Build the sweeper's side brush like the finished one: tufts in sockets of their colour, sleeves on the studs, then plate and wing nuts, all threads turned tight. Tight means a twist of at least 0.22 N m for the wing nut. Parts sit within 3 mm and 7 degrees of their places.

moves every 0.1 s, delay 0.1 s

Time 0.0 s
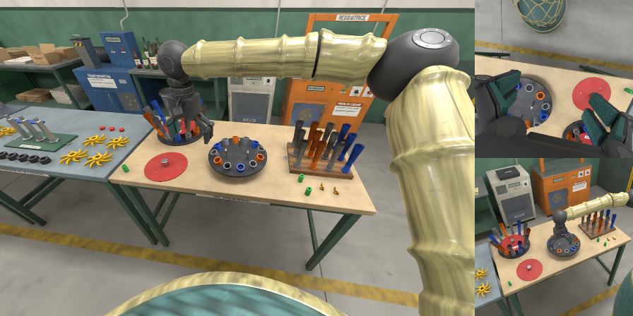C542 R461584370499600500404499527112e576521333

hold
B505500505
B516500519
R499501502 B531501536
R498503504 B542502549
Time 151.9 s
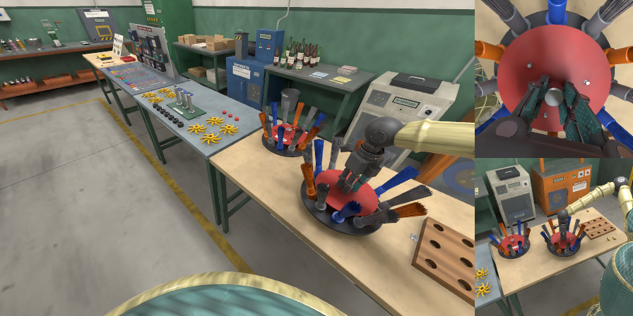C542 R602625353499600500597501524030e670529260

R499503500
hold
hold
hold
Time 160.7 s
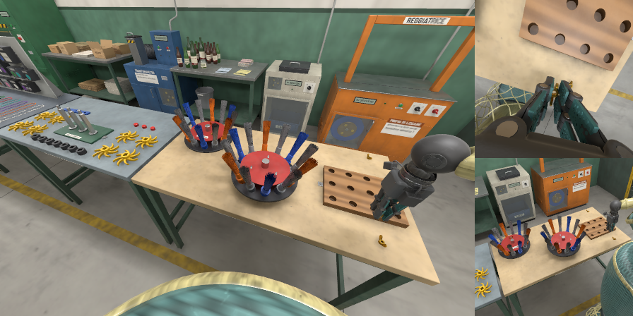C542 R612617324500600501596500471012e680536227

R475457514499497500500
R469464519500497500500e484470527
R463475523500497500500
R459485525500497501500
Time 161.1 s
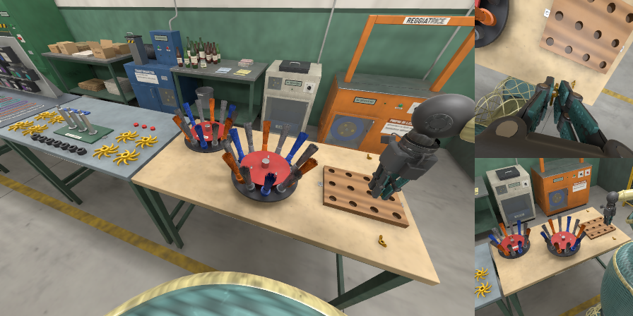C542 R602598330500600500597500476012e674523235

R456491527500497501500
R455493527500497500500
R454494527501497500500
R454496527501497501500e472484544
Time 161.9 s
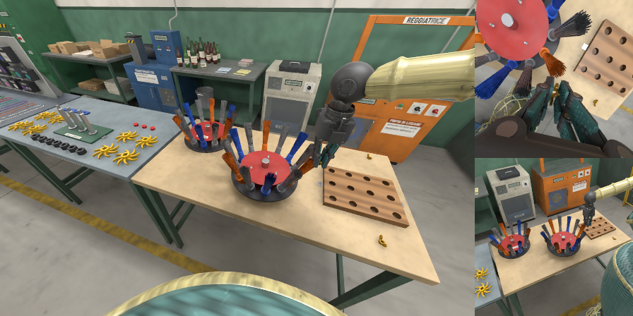C542 R562591352500600500599500485012e648503273

R462518524501498500500
R468530520501498501500
R477541514501498501500
R485547510501498500500
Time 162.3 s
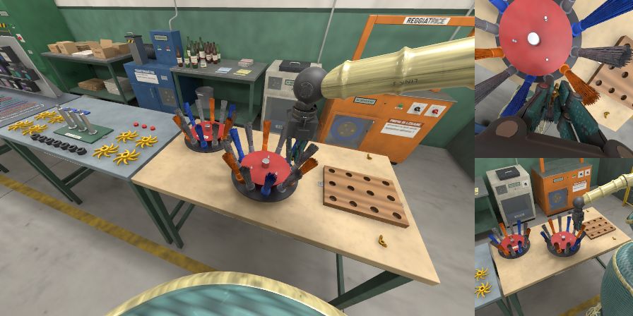C542 R545598362500600499599500489012e635502290

R492546506501498500500
R497541503
R499531500501499501500
R500521499
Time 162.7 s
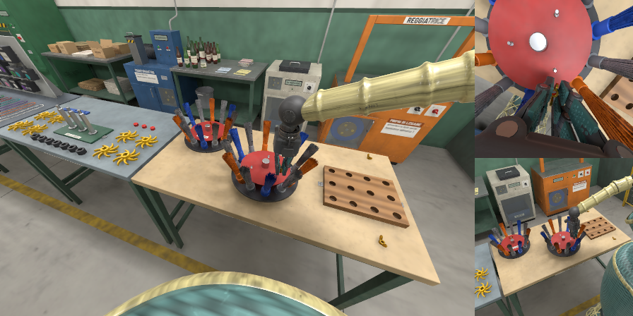C542 R541618365500600500600500491012e630509301

R501510499500500500500
R500503500
hold
hold
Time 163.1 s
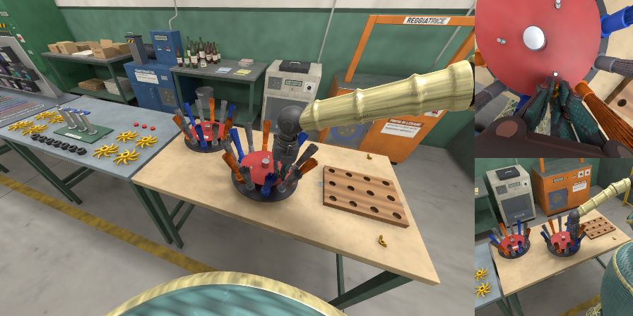C542 R541623365500600500600500492012e629512303

R499500508
R498500517
R498501518
R499501513
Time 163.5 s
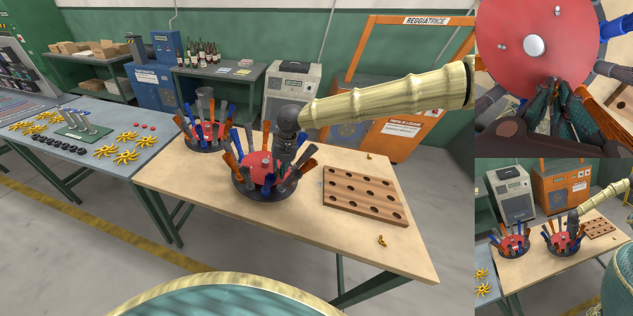C542 R540623369499600500600501492012e628513305

R500500507
R500501503
R500503501
R500505500
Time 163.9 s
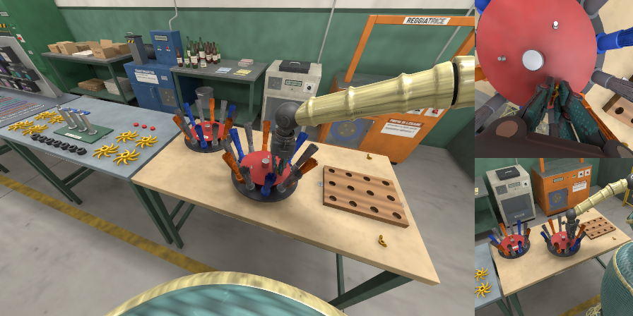C542 R540624373499600500600501492012e627514307

R500506500
R499506500
R499504500
hold
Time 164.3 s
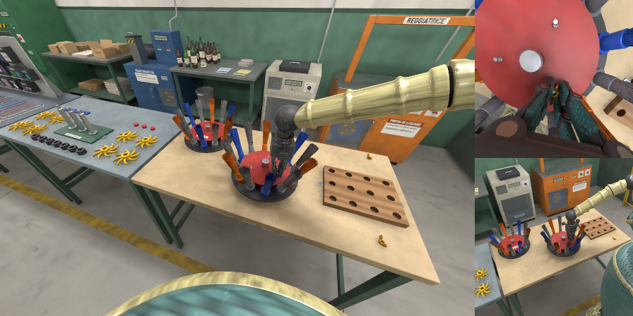C542 R540626373499600500600501492012e627515308

hold
R500500500500519500500
R500500500500537500500
R500500500500543499500
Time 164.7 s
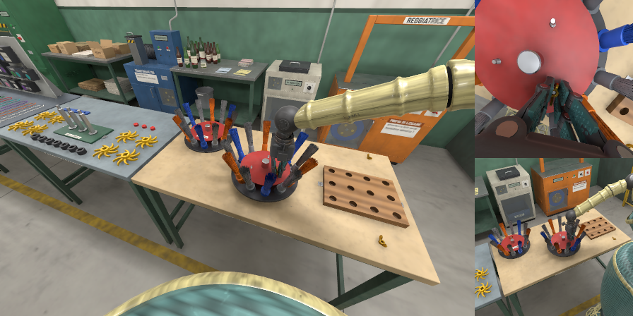C542 R540627373499600500598501480012e626514308

R500500500500545499500
R500500500500544500500
R500500500500541500510
R500500500500526500508
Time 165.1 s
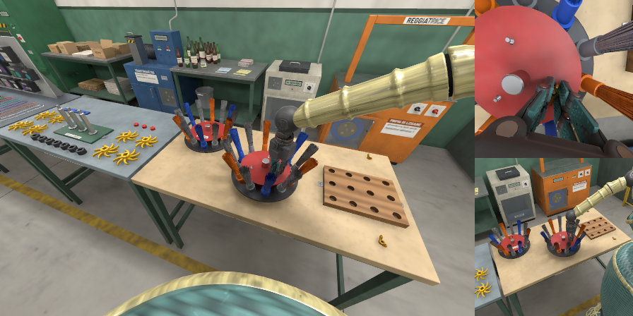C542 R540627373499600500565500424012e619506307

hold
hold
R500498500500499499500
R499489500500493499500
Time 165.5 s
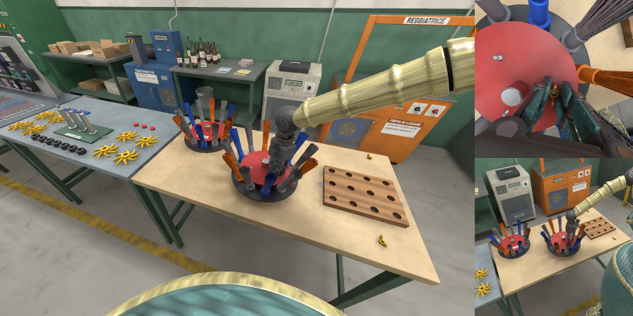C542 R540627373499600500546500411020e616503306

R499481502500487500480
R502484515500485500500
R504495527500487500500
R502505522500492500500
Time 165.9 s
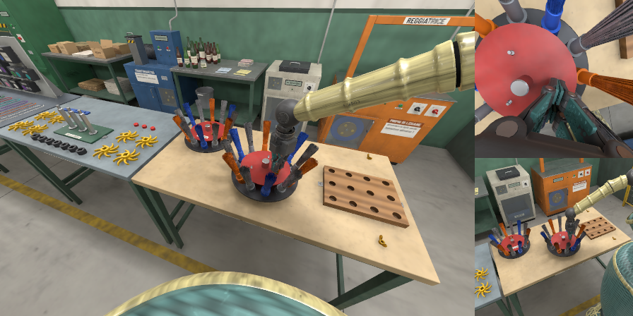C542 R540621376500600500559500419000e618503306

R500509508
R500506499
R500504498
hold
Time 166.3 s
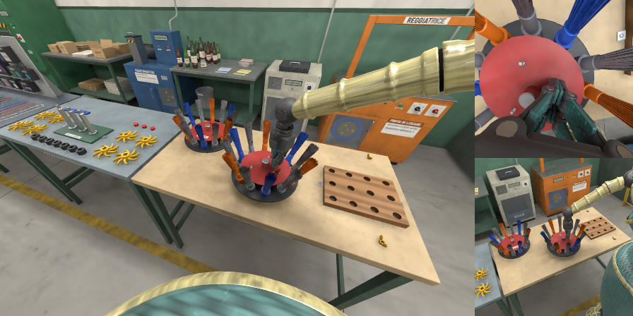C542 R541623381500600500565500424000e618507308

R499502500
hold
hold
R515500499
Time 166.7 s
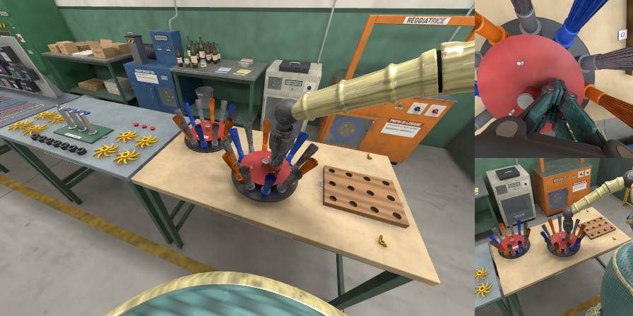C542 R541624381500600500565500424000e618507309

R528500496
R522500483
R506500471e514495485
R485499465e502491491
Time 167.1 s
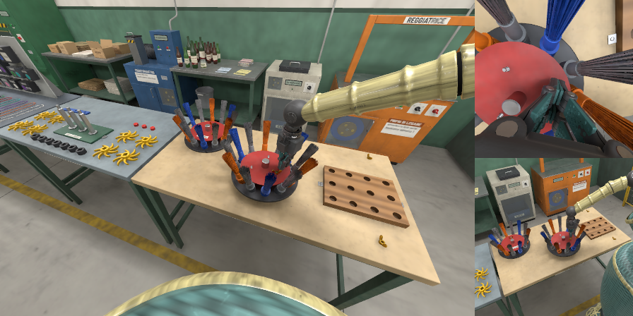C542 R548624378499600500564501424000e624507304

R470499467e488487499
R462500478
R462500493
R472500510
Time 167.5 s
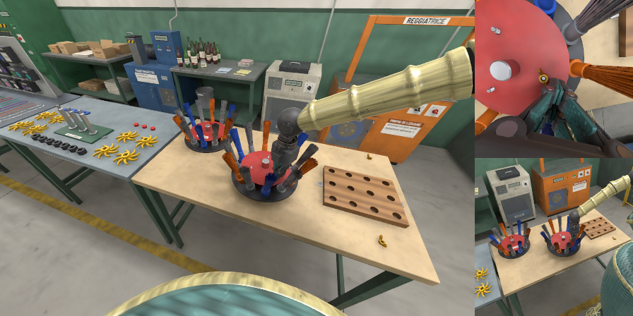C542 R539624365500600501565501424000e620502303

R485500524
R504500533
R521501535
R534500529
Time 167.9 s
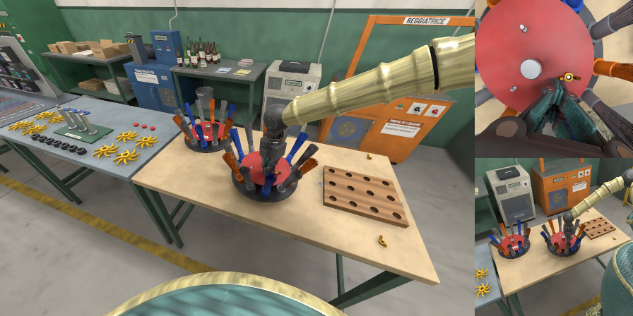C542 R532624373500600500565500424000e614505309

R539500517
R533500499
R523500483
R506500471
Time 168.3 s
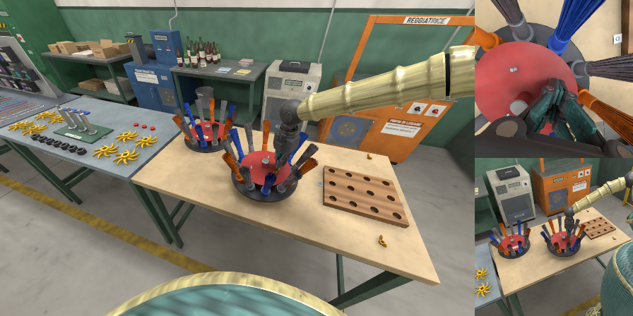C542 R546625380499600500564501424000e623509306

R489500465
R472500467
R462500474
R462499491
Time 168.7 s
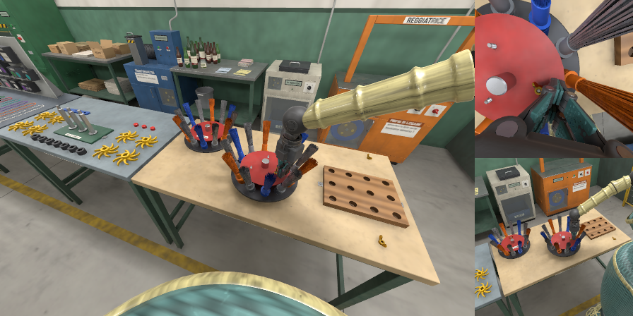C542 R543625367500600501564501424000e623504302

R469500507
R484500523
R500500533
R519500534
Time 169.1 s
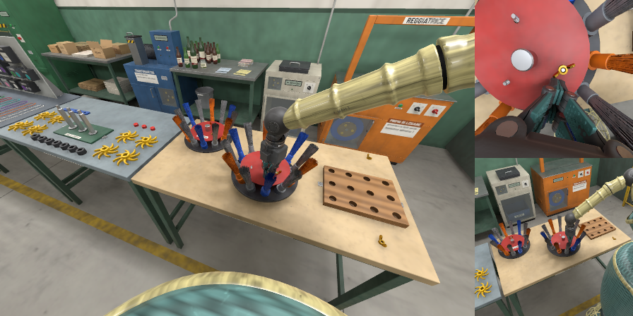C542 R531625369500600500565500424000e614503308

R532501531
R538500518
R536500502
R524500485
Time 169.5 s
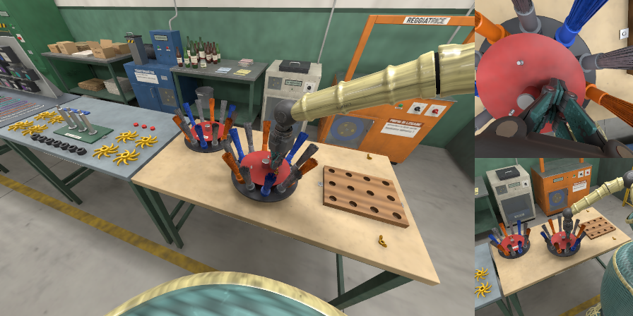C542 R542625381499600500564500424000e619508308

R509500472
R490500466
R474499466
R463500474
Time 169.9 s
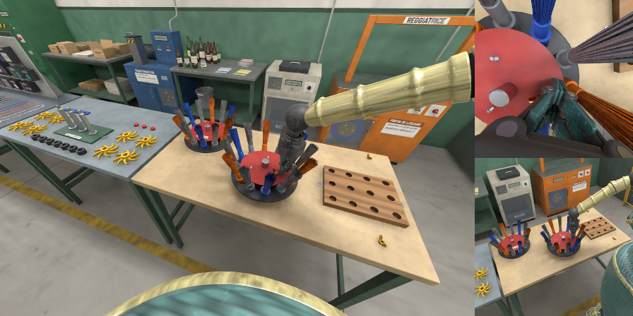C542 R547625371499600501564501423000e625505302

R461500487
R469500505
R480500521
R498500531
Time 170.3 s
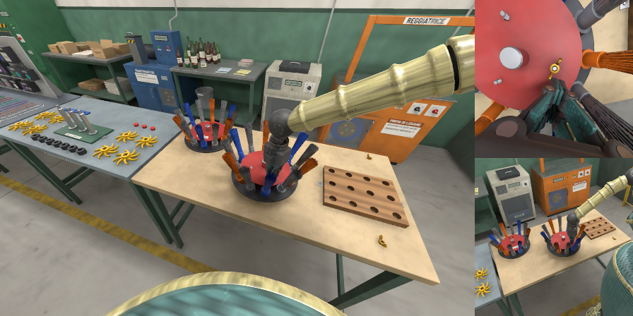C542 R533625365500600500564500424000e615502306

R516500535
R531500531
R539501522
R536501504e526509488
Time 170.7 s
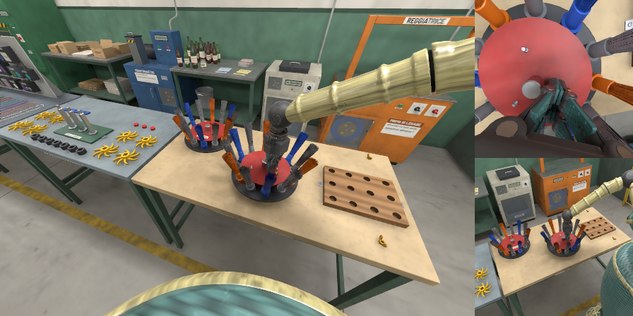C542 R537625379500600500565500424000e616507309

R527500488e524502483
R511499474e514493484
R493499466e504488488
R475500466e491486496
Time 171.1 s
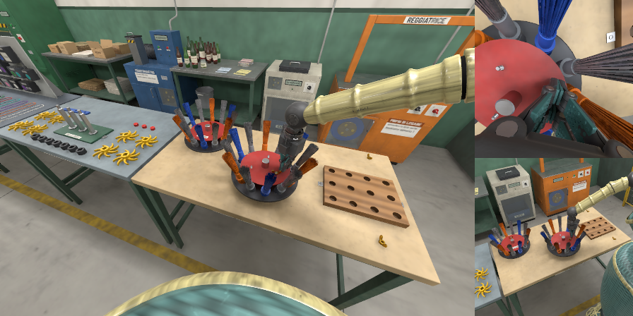C542 R549625376499600500564501424000e626508303

R464500471
R464499488
R471500504
R483500507
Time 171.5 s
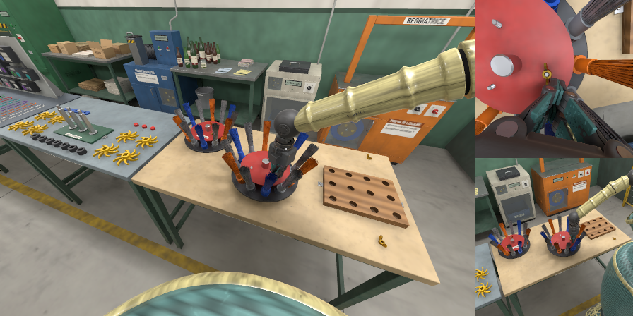C542 R537625365500600501565500424000e619503304

hold
hold
hold
hold
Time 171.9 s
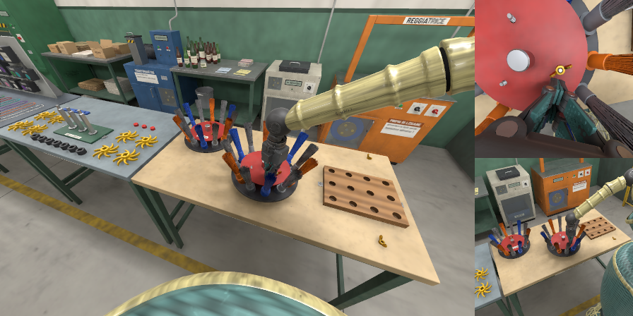C542 R532625366500600500565500424000e616503307

hold
R500494500500480500500
R500489500500461500510
R503492503500455500508
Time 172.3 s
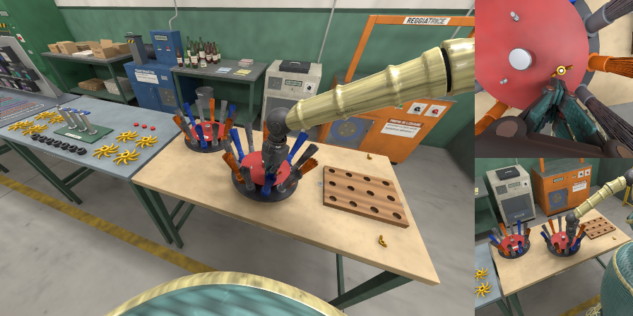C542 R533624366500600500573500432000e618504307

R506497505500454500512
R506500506499454500500
R506500506500454500508
R507501505500453500500
